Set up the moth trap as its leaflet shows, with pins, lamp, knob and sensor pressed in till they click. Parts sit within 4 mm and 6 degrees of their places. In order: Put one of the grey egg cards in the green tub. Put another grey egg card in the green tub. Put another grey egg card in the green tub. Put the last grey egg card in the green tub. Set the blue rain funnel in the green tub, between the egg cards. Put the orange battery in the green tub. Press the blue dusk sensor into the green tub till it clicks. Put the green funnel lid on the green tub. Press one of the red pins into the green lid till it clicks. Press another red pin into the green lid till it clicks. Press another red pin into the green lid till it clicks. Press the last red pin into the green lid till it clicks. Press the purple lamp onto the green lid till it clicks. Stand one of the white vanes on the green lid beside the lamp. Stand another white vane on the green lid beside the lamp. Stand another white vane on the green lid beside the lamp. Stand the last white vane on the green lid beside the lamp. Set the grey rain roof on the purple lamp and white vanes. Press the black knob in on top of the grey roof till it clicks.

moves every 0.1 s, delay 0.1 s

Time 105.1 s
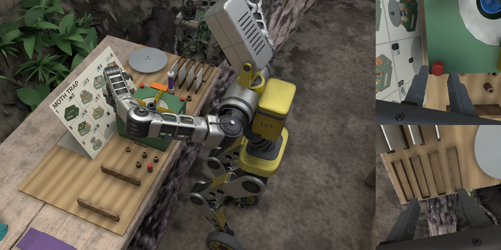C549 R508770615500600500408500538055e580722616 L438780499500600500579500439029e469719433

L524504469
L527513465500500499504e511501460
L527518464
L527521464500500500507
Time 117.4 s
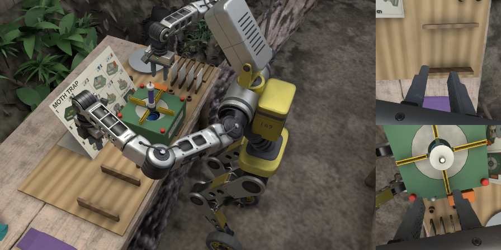C549 R482754530497600497408499539041e534705587 L428753436500600500579500439029e485717395

R529521536497500500500e532512541
R529522537497500500492e535513538
R530522537497500500500
R529522536497500501496
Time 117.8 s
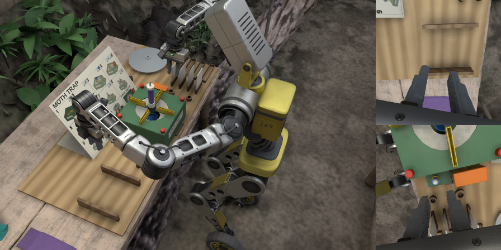C549 R496764545496600492408499539026e550711604 L428753436500600500579500439029e485717395

R529521536498500501500
R529521537498500500500
R529522537497500500500
R529522536497500500500
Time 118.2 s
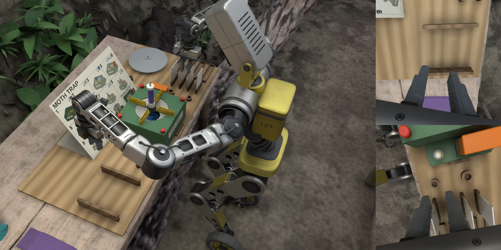C549 R509773561494599488408500539022e570721615 L428753436500600500579500439029e485717395

R529521536497500501500
R526519532
R520515525
R512510516
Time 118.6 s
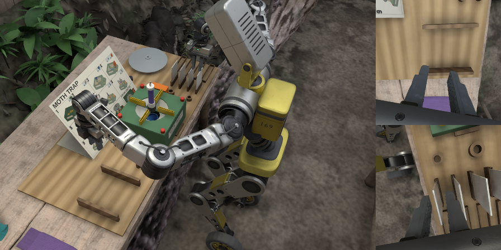C549 R521782575493598484408500539022e590730617 L428753436500600500579500439029e485717395

R505504507
hold
hold
hold
